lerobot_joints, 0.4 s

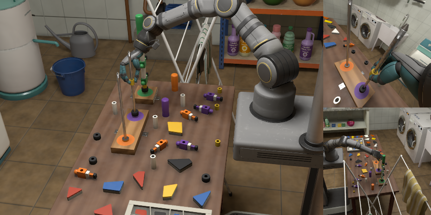R joints 50 54 35 74 17 49 -55, 569 -117 193, -13 34 -93, 92 38 0, 12, tips 13 26 104, 21 50 106, 6 51 105. Torso joints 588. Base. Camera 158 1237 1069, 18 -79 -58, -98 -19 -4
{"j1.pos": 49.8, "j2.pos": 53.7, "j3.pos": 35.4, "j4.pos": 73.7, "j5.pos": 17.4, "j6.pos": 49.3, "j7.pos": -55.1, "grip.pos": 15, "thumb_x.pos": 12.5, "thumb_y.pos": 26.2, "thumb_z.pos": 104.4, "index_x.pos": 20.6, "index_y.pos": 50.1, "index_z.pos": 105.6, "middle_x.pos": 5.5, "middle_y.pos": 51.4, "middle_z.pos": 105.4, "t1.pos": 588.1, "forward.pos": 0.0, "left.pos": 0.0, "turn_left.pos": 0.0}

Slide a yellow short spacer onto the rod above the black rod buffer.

{"j1.pos": 48.5, "j2.pos": 66.9, "j3.pos": 33.9, "j4.pos": 71.0, "j5.pos": 16.4, "j6.pos": 41.6, "j7.pos": -62.4, "grip.pos": 0, "thumb_x.pos": 13.4, "thumb_y.pos": 34.2, "thumb_z.pos": 102.4, "index_x.pos": 19.2, "index_y.pos": 43.9, "index_z.pos": 103.6, "middle_x.pos": 4.5, "middle_y.pos": 49.4, "middle_z.pos": 104.3, "t1.pos": 588.2, "forward.pos": 0.0, "left.pos": 0.0, "turn_left.pos": 0.0}
